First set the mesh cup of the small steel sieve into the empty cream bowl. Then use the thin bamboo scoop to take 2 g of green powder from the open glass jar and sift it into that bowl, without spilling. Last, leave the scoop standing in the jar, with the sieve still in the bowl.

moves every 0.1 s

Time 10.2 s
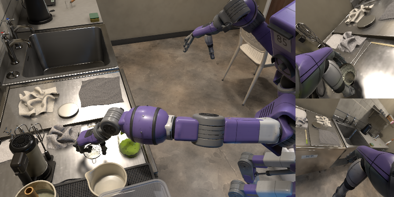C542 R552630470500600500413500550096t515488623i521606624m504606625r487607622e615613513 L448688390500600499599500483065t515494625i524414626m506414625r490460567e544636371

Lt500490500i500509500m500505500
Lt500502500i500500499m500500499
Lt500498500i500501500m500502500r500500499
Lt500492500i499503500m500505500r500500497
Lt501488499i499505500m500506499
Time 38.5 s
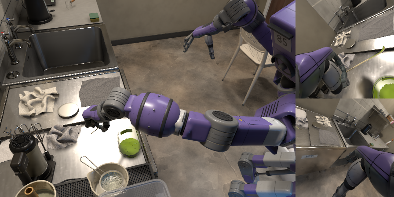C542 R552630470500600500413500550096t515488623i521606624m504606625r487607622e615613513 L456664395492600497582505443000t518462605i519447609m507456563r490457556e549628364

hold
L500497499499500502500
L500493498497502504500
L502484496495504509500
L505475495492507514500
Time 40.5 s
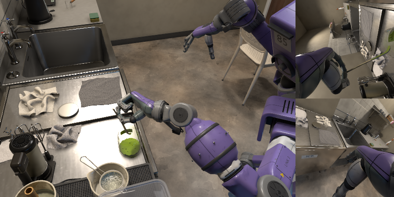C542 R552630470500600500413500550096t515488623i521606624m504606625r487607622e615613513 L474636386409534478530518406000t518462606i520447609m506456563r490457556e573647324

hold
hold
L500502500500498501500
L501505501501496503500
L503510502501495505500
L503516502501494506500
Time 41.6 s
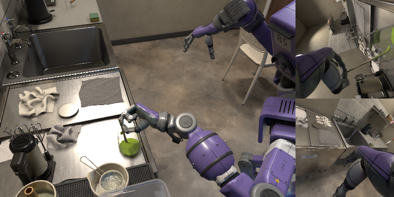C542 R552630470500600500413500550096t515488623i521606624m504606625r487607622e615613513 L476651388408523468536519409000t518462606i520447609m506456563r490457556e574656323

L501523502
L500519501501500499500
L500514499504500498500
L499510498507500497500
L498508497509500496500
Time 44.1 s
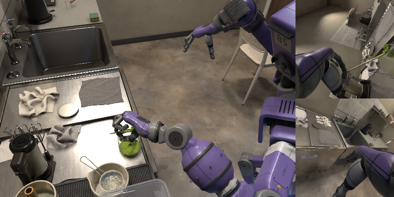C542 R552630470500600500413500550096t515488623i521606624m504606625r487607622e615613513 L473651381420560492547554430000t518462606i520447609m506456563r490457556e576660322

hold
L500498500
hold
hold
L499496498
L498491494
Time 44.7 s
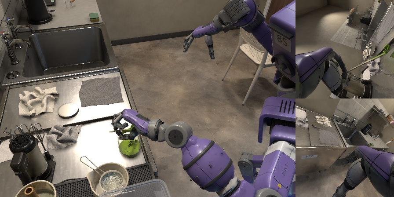C542 R552630470500600500413500550096t515488623i521606624m504606625r487607622e615613513 L472648380420559492547554430000t518462606i520447609m506456563r490457556e575659322

L497483489
L497478485500499500500
L498476480500496500500
L500480476500493500500
L503486472499488500500
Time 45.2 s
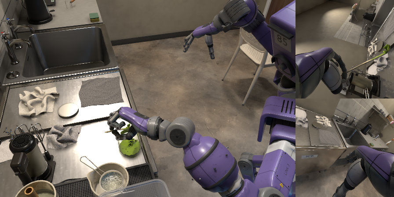C542 R552630470500600500413500550096t515488623i521606624m504606625r487607622e615613513 L471638370421559487551554433000t518462606i520447609m506456563r490457556e575657322

L506491470498484500500
L509494468498481501500
L509495468498480501500
L509496470498480500500
L509496470498480500500
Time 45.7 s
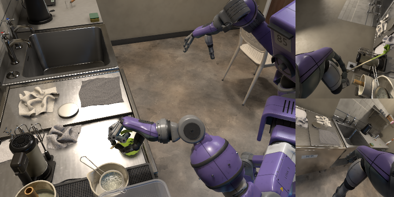C542 R552630470500600500413500550096t515488623i521606624m504606625r487607622e615613513 L476635353429558460570552451000t518462606i520447609m506456563r490457556e576660322

L509497469497480500500
L509498467495479499500
L508498467494479498500
L507499467493479498500
L506499468493480498500
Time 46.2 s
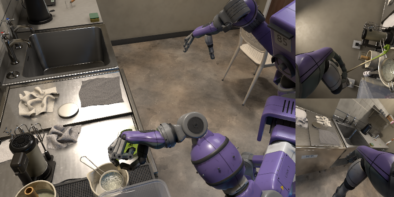C542 R552630470500600500413500550096t515488623i521606624m504606625r487607622e615613513 L481634335449554433584548475000t518462606i520447609m506456563r490457556e576659322

L504500472492481498500
L501500481489484496500
L497499492485489493500
L493499506480494490500
L490500517476497488500
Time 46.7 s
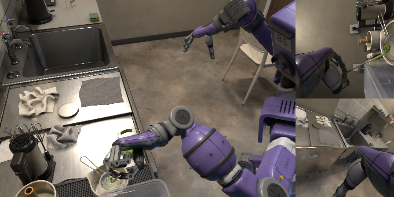C542 R552630470500600500413500550096t515488623i521606624m504606625r487607622e615613513 L481633330470538413593533482000t518462606i520447609m506456563r490457556e573649324

L488501523475499487500e487468515
L486500526475500486500e485470519
L486501525476501487500e485472521
L487501524478501488500
L491502518483500491500
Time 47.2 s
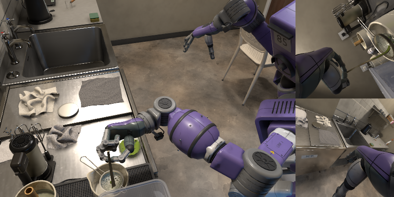C542 R552630470500600500413500550096t515488623i521606624m504606625r487607622e615613513 L474632342475505403597503475000t518462606i520447609m506456563r490457556e567633333

L494503512489500494500
L497502505495500497500
hold
L500500500500501499500
hold
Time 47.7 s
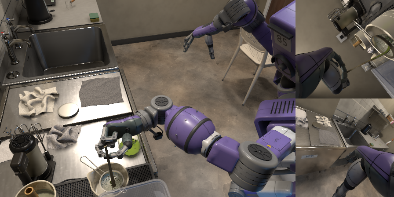C542 R552630470500600500413500550096t515488623i521606624m504606625r487607622e615613513 L473633344475499403597496475000t518462606i520447609m506456563r490457556e565630336

hold
hold
hold
hold
hold
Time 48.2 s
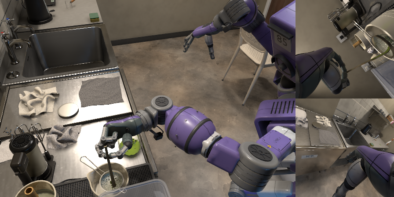C542 R552630470500600500413500550096t515488623i521606624m504606625r487607622e615613513 L473633344475499403597496475000t518462606i520447609m506456563r490457556e565630336

L502494497503500502500
L504489495507500504500
L506483497511502506500
L508481503514505507500
L509485517513509506500
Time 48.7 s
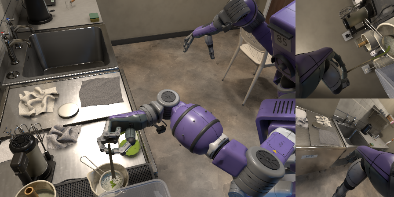C542 R552630470500600500413500550096t515488623i521606624m504606625r487607622e615613513 L476626344470512405595509471000t518462606i520447609m506456563r490457556e567631333

L509491532511513504500
L508496542509516503500
L507498545508517502500
L507503545507517502500
L506508543507517501500
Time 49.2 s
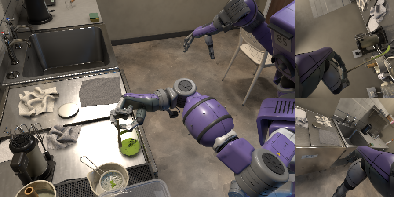C542 R553630470500600500413500550096t515488623i521606624m504606625r487607622e615613513 L479626366444523420583519448000t518462606i520447609m506456563r490457556e569631332

L505516538505517501500
L504522536504516500500
L503528531502515500500
L502530527501513500500
L502531520499510500500
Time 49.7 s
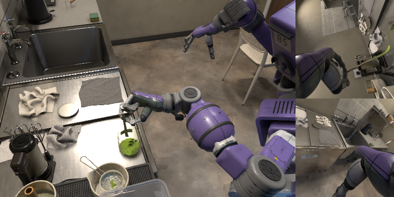C542 R552630470500600500413500550096t515488623i521606624m504606625r487607622e615613513 L480639383426527438567522429000t518462606i520447609m506456563r490457556e568636330

L501532514497506500500
L501532509496503501500
L501531506496501501500
L500529503496500500500
L500526502
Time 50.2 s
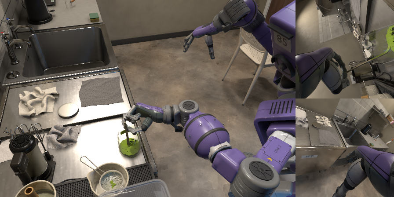C542 R552630470500600500413500550096t515488623i521606624m504606625r487607622e615613513 L480654386423522440564518425000t518462606i520447609m506456563r490457556e567639331

L500521501500500500500
L500516500503500500500
L500511498507500499500
L500509497510500498500
L500507496511500498500
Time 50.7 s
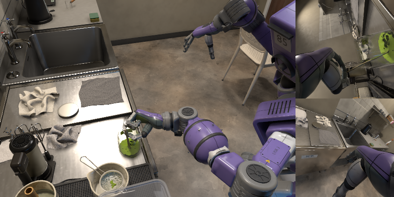C542 R552630470500600500413500550096t515488623i521606624m504606625r487607622e615613513 L480661386424529442564524428000t518462606i520447609m506456563r490457556e567642330

L499507496512500498500
L499506496512500499500
L500506497511500499500
L500506498511500499500
L500506499511500499500
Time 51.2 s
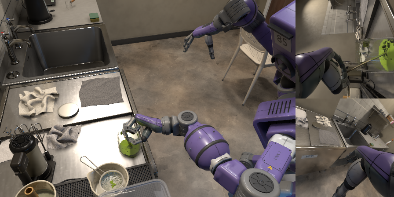C542 R552630470500600500413500550096t515488623i521606624m504606625r487607622e615613513 L480665385425542449565537434000t518462606i520447609m506456563r490457556e569646327

L499505498510500499500
L499503497510500498500
L499500495510500498500
L500497494510500499500
L499495492509500499500
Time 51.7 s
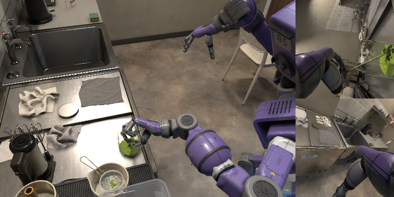C542 R552630470500600500413500550096t515488623i521606624m504606625r487607622e615613513 L480666383426552458566546441000t518462606i520447609m506456563r490457556e571651325

L499493492509500499500
L499490492509500499500
L499487492509500499500
L499482493507500499500
L499478494504500500500
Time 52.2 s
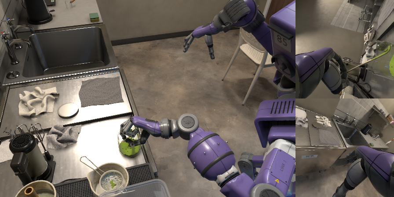C542 R552630470500600500413500550096t515488623i521606624m504606625r487607622e615613513 L479659379427559466567553448000t518462606i520447609m506456563r490457556e574655323

L499475496502500500500
L500475497
L500480498
L500486499
hold
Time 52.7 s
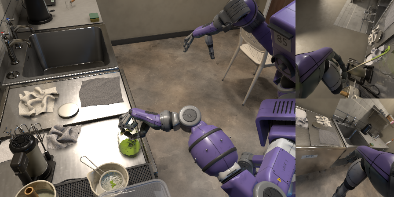C542 R552630470500600500413500550096t515488623i521606624m504606625r487607622e615613513 L479649378427559466567554449000t518462606i520447609m506456563r490457556e574653323

L500498500
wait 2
L501498500498498500500
L502496501496496499500
L505494504492493499500
L506492505489491499500
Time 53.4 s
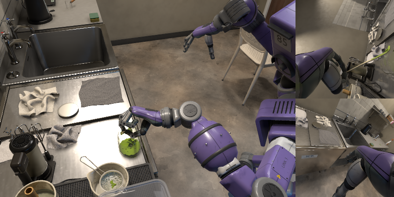C542 R552630470500600500413500550096t515488623i521606624m504606625r487607622e615613513 L480648378429558459570550450000t518462606i520447609m506456563r490457556e572649324

L507490507486488498500
L507490507485487498500e484466521
L507490509485487498500e484466524
L506492509485488498500
L505491509485487498500
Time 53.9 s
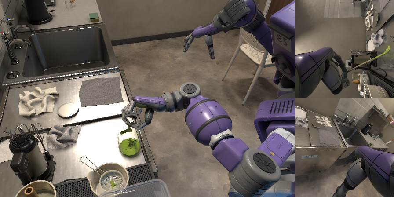C542 R552630470500600500413500550096t515488623i521606624m504606625r487607622e615613513 L484642381442546433582536455000t518462606i520447609m506456563r490457556e565632335

L504493510485487498500
L503496511485488498500
L503501510486489498500
L502509508489492498500
L500518506491495499500
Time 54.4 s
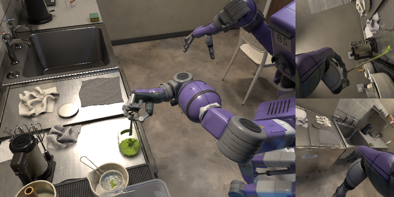C542 R552630470500600500413500550096t515488623i521606624m504606625r487607622e615613513 L486641385459528414590523464000t518462606i520447609m506456563r490457556e559620350

L499526504493498498500
L499530504494500498500
L499530503496500498500
L499527503
L499522501501500500500
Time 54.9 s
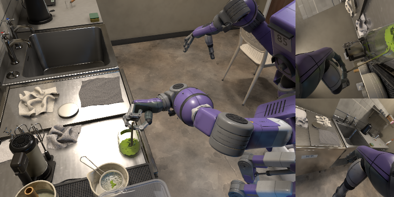C542 R552630470500600500413500550096t515488623i521606624m504606625r487607622e615613513 L486655387461521410592518464000t518462606i520447609m506456563r490457556e554623356

L500517500503500501500
L501512498506500502500
L501508498509500503500
L501507497511501504500
L501507496511500504500
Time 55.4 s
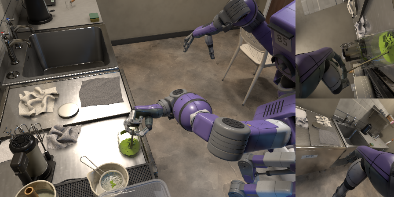C542 R552630470500600500413500550096t515488623i521606624m504606625r487607622e615613513 L486661386460530414591526466000t518462606i520447609m506456563r490457556e554626354

L501506496511500504500
L501506497511500504500
L501506498511500504500
L501506499510500504500
L501505499509500504500
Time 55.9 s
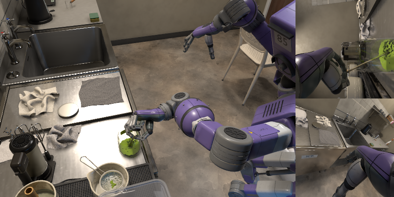C542 R552630470500600500413500550096t515488623i521606624m504606625r487607622e615613513 L487665385457543421588538473000t518462606i520447609m506456563r490457556e555630349

L501504497509500504500
L501501495509500503500
L502497494510500503500
L503494493510500504500
L503492492509500504500
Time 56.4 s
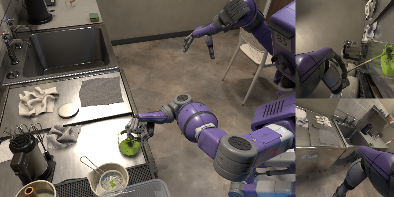C542 R552630470500600500413500550096t515488623i521606624m504606625r487607622e615613513 L487665383454553429586547480000t518462606i520447609m506456563r490457556e557633344

L503490492508500503500
L503487493507500503500
L502483493506500502500
L502478494505500502500
L501476496
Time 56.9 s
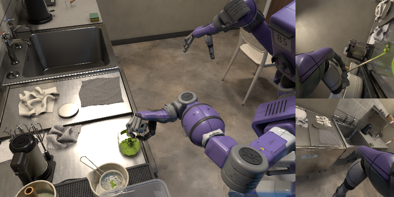C542 R552630470500600500413500550096t515488623i521606624m504606625r487607622e615613513 L489658380451559436583553486000t518462606i520447609m506456563r490457556e562635337

L501475497
L501480499
L501486499
L500494499
hold
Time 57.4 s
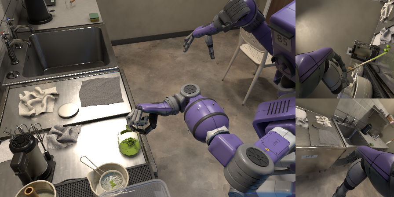C542 R552630470500600500413500550096t515488623i521606624m504606625r487607622e615613513 L489649379451559436583554486000t518462606i520447609m506456563r490457556e563633336

hold
hold
L501498501498498499500
L501496503496497497500
L501493506492495495500
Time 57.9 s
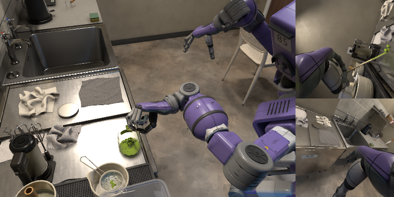C542 R552630470500600500413500550096t515488623i521606624m504606625r487607622e615613513 L489648379453558433584552487000t518462606i520447609m506456563r490457556e562631338

L502490508489492493500
L502489509487490492500
L502489510486490492500
L501490510485490492500
L500491511485490492500
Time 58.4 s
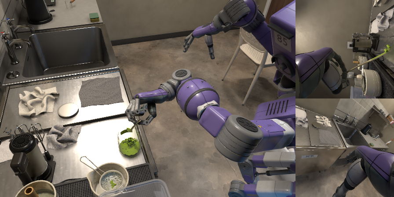C542 R552630470500600500413500550096t515488623i521606624m504606625r487607622e615613513 L491643383472546416592538491000t518462606i520447609m506456563r490457556e557620353

L499493511486490491500
L499495511486491491500
L499501509488492492500
L498509507490494494500
L497519505492497495500
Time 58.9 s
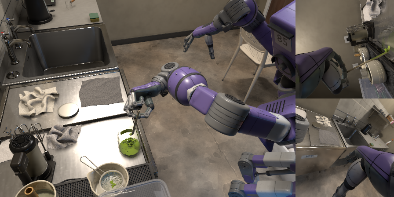C542 R553630470500600500413500550096t515488623i521606624m504606625r487607622e615613513 L491641387492528404597523498000t518462606i520447609m506456563r490457556e553616369

L497527504494499496500
L498530503496500497500
L498530503497500498500
L498526502
L499522501
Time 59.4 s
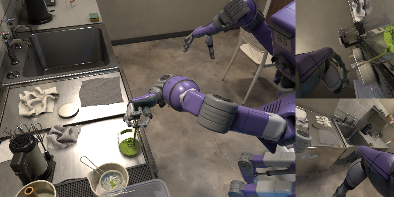C542 R552630470500600500413500550096t515488623i521606624m504606625r487607622e615613513 L490655389494521402598518498000t518462606i520447609m506456563r490457556e549622374

L500516500503500501500
L501512499505500503500e499503499
L502509498507500505500e501500496
L502507498508501507500e501501494
L502506497509500508500e501501493
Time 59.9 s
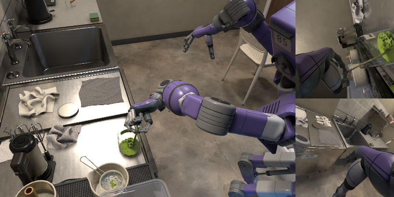C542 R552630470500600500413500550096t515488623i521606624m504606625r487607622e615613513 L490662388492529405597525499000t518462606i520447609m506456563r490457556e548623372

L502506497510500508500e501502492
L502506498509500507500e501502492
L501506499508500507500e500504493
L500506499507500507500e500503495
L500506499508500507500
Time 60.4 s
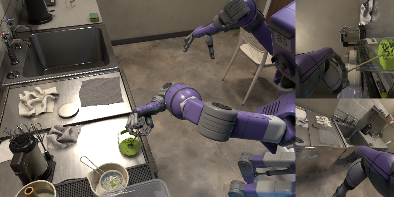C542 R552630470500600500413500550096t515488623i521606624m504606625r487607622e615613513 L491665387487542410593537504000t518462606i520447609m506456563r490457556e549625369

L501504499507500506500
L502502498507500506500
L503499496507500506500
L504496495507500506500e505496490
L505493494507500505500e507492490
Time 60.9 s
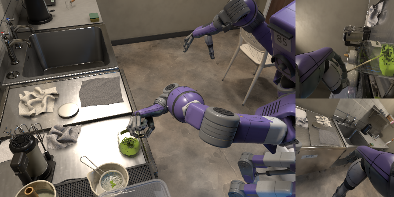C542 R552630470500600500413500550096t515488623i521606624m504606625r487607622e615613513 L492666386482551416588546509000t518462606i520447609m506456563r490457556e550625364

L506492494507500505500e507493490
L505489494506500505500e507494489
L505487494506499505500e508493488
L505482494505499505500e510488491
L505478495503500503500e512484494
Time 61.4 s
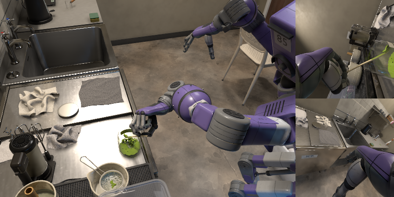C542 R552630470500600500413500550096t515488623i521606624m504606625r487607622e615613513 L494660383477558422584553515000t518462606i520447609m506456563r490457556e554621359

L503475497501500502500e513480497
L502475498e512480500
L501480499e509485500
L501486498e506492499
L500494499
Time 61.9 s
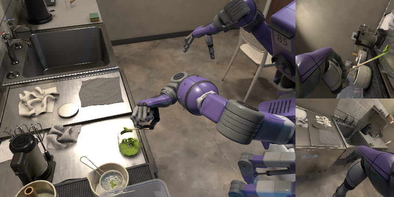C542 R553630470500600500413500550096t515488623i521606624m504606625r487607622e615613513 L495650382476559423583554515000t518462606i520447609m506456563r490457556e559613358

L500497500
hold
hold
L500497498
L500492494
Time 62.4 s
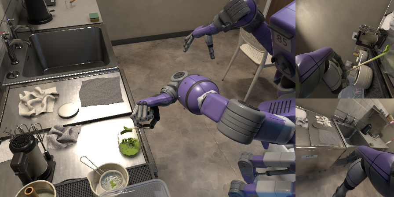C542 R552630470500600500413500550096t515488623i521606624m504606625r487607622e615613513 L495649382476559423583554515000t518462606i520447609m506456563r490457556e559613358

L501484489
L501479485e514491487
L500477478500501500500e518490484
L497478471500502499500e519496477
L494484462499503499500e518507468
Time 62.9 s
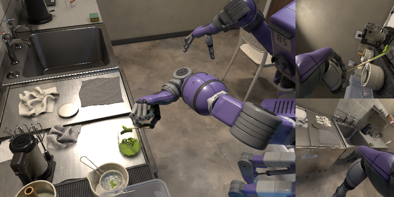C542 R553630470500600500413500550096t515488623i521606624m504606625r487607622e615613513 L495639373475559423583553514000t518462606i520447609m506456563r490457556e566610350

L491489455498503499500
L489493452498504499500
L489495454497504498500
L490497457496504498500
L491498460495503497500
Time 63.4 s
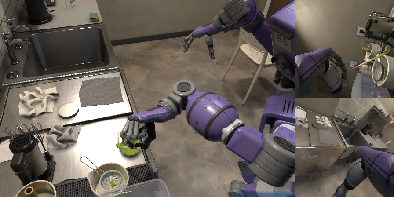C542 R552630470500600500413500550096t515488623i521606624m504606625r487607622e615613513 L490635350472557422586551507000t518462606i520447609m506456563r490457555e575621332

L492498462495503497500
L492498462495503497500e507530481
L491499464494503496500e505530484
L491500468492502495500e504523489
L491500480489502494500e502503498
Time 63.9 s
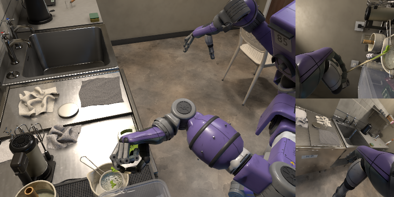C542 R552630470500600500413500550096t515488623i521606624m504606625r487607622e615613513 L485634331472551418589545498000t518462606i520447609m506456563r490457555e578634323

L490499492485501491500e499486506
L488499506481500488500e493470517
L486500517478500486500
L485500524477501485500
L485500525478501486500
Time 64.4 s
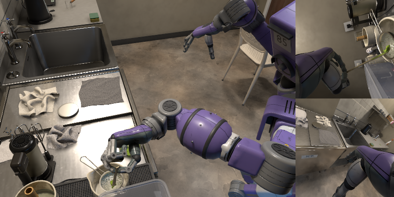C542 R552630470500600500413500550096t515488623i521606624m504606625r487607622e615613513 L479633334480526406596522485000t518462606i520447609m506456563r490457555e574621333

L486501524478501486500
L487502521480500487500
L489502517485500490500
L493502511491500494500
L497501505495501497500
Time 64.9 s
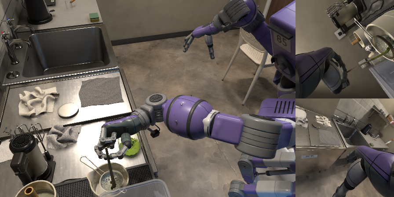C542 R552630470500600500413500550096t515488623i521606624m504606625r487607622e615613513 L473633343482500402598498482000t518462606i520447609m506456563r490457555e566613347

hold
hold
hold
hold
hold
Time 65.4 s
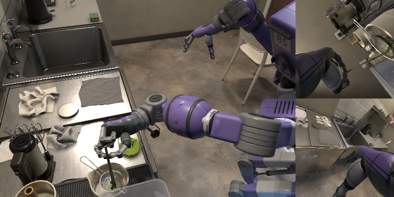C542 R552630470500600500413500550096t515488623i521606624m504606625r487607622e615613513 L473633344481498402598497481000t518462606i520447609m506456563r490457555e566613347

hold
L500500499
hold
hold
hold
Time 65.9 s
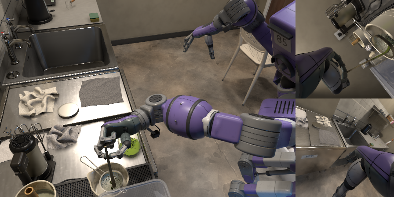C542 R552630470500600500413500550096t515488623i521606624m504606625r487607622e615613513 L473633343481498402598497481000t518462606i520447609m506456563r490457555e566613347

hold
hold
hold
L502495497503500502500
L505489495507500504500
